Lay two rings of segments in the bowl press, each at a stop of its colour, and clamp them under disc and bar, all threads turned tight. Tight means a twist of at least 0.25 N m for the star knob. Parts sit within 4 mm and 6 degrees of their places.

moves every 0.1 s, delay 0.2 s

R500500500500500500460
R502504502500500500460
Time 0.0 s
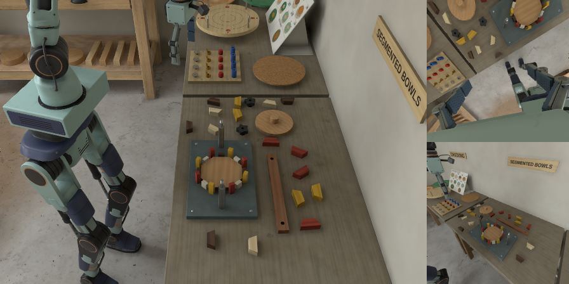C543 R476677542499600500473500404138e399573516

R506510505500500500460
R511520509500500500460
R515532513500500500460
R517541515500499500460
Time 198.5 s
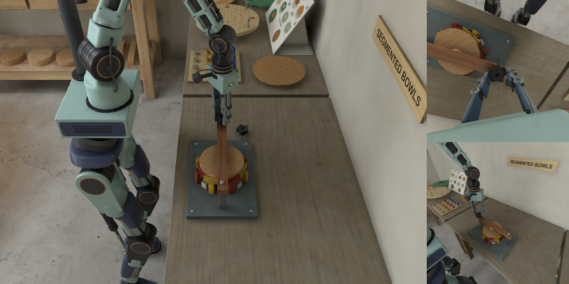C543 R507718512500600500454500589042e454580526

R499501501500537500500e500506519
R498501501500527500500e500507521
R498501501500515500500
hold
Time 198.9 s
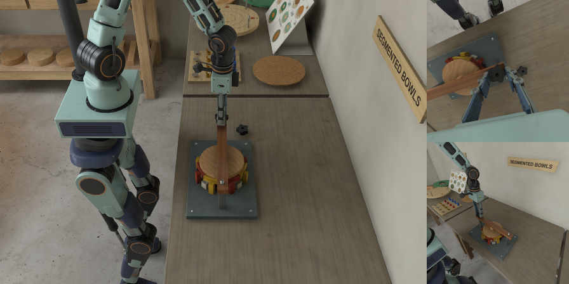C543 R507718512500600500514500599042e454582533

hold
R498501502500500500516
hold
hold
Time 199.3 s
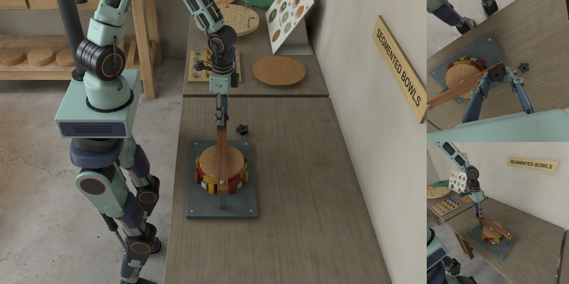C543 R507718512500600500522500598042e454583537

hold
R501500499500499500500
R501499499500490500500
R502499498500478500500
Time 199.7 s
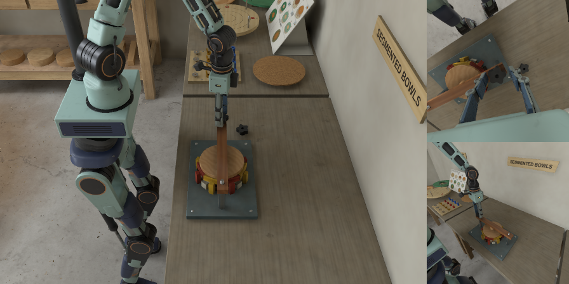C543 R507718512500600500522500598058e453583537

R501499498500464500500
R500500499500453500500
R500500500500447500500
R500500500500445500500
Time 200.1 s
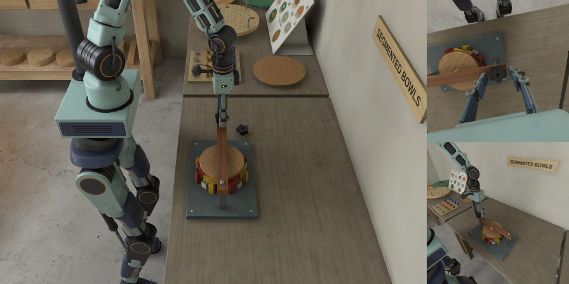C543 R507718512500600500481500598058e454582533

R501499500500443499500
R500499500500443499500
R499500500500443500500
R500500500499444500500
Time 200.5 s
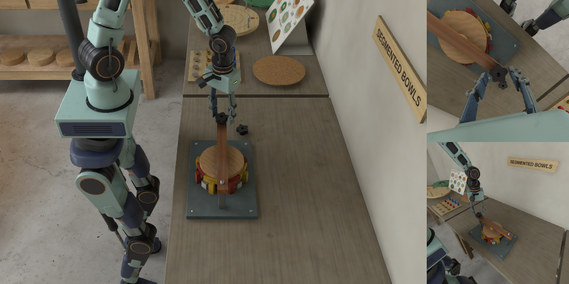C543 R507718512500600500414500551058e454580526

R501500499499443500500
R500500499500443500500
R500500500500442500500
R500500500500444500500
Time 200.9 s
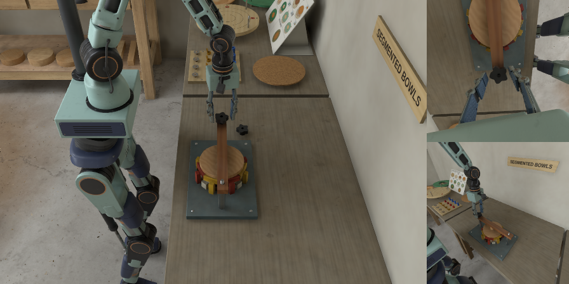C543 R507718512500600499405500469058e454578520

R500500500500443500500
R500500500500444500500
R500500500499443500500
R500500500499443500500
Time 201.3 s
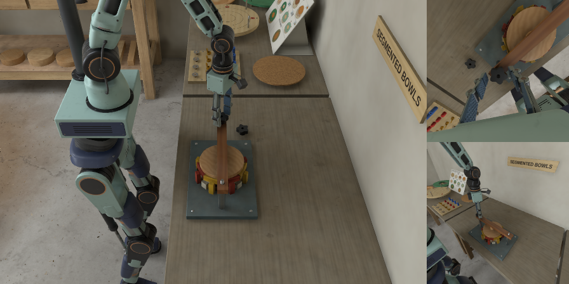C543 R507718512500600500462500408058e454578514

R500500500500443500500
R500500499500444500500
R500500499500444500500
R500500500500443500500
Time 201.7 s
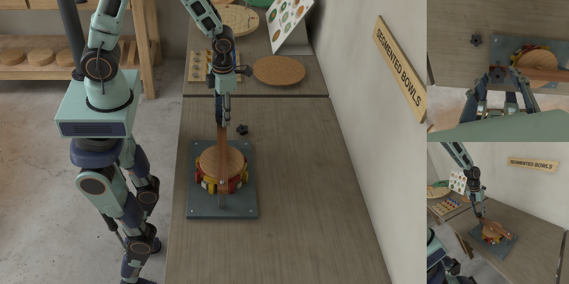C543 R507718512500600500545500411058e454578510

R500500500500446500500
R500500500499449500500
R500500500499459500500
R500500500500470500473
